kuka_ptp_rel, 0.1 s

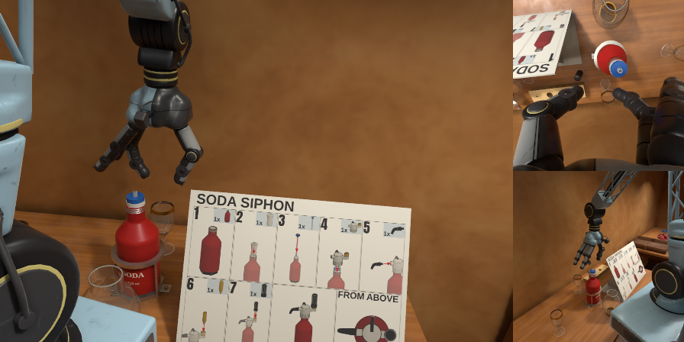R joints 14 5 19 131 0 44 -89, 497 45 278, 1 3 -100, -8 100 3, 51, tips 0 -39 176, 30 114 166, 0 36 178, -30 113 166. Torso joints 521. Camera -153 -309 632, 88 22 -43, 27 -96 7

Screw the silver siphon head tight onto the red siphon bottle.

PTP_REL {A1 1.19, A2 2.23, A3 -1.17, A4 -1.81, A5 -0.79, A6 -0.22, A7 -1.32}
GRIP(62.8)
SET_index({index_x 0.0, index_y 1.8, index_z -1.8})
SET_ring({ring_x 0.0, ring_y 2.0, ring_z -1.6})
